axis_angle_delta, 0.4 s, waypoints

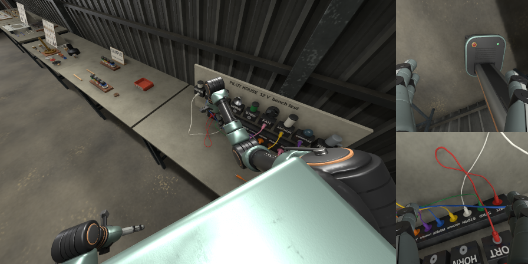R 558 -349 219, 8 -12 -99, 99 12 6, 126, tips 0 -75 146, 12 74 146, -12 74 147. L 229 246 132, 0 -1 -100, -9 -100 1, 126, tips 0 75 145, 12 -74 147, -12 -74 147. Base. Head -26 53. Camera 113 -35 799, 54 -26 -80, -44 -90 0

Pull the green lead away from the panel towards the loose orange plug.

right position: 0.2 0.1 -0.1; rotation: -0.29 0.38 0.88 0.5; thumb: 0.0 0.0 0.0; index: 0.0 0.0 0.0; middle: 0.0 0.0 0.0
left position: 0.2 0.1 -0.1; rotation: -0.34 0.94 -0.02 0.2
base: -1.7 -0.7 0.4
